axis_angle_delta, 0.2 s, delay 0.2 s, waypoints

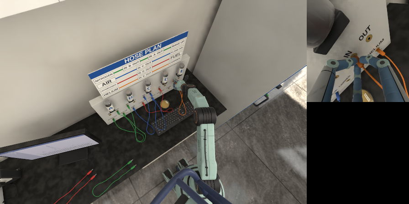R 692 -338 167, 78 -11 -62, -63 -18 -76, 8, tips 0 -10 142, 13 5 144, -12 6 144. Base. Camera 168 242 1216, 39 -26 -89, -53 -85 1

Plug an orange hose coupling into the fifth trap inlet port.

position: -0.2 0.1 0.0; rotation: -0.30 -0.79 0.54 0.1; gripper: 1.1; thumb: 0.0 -0.2 0.0; index: 0.1 0.1 0.0; middle: -0.1 0.1 0.0
base: 0.0 0.0 0.0
